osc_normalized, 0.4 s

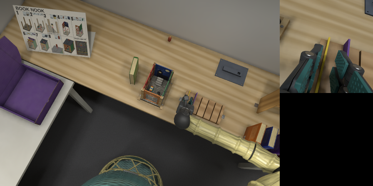R 647 -196 84, 67 -10 -73, -14 -99 1, 24. Base. Camera 251 -23 1332, 28 8 -96, 27 -96 0

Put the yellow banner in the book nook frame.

[0.003, -0.002, -0.014, 0.000, 0.000, 0.000, 0.57, 0.000, 0.000, 0.000]
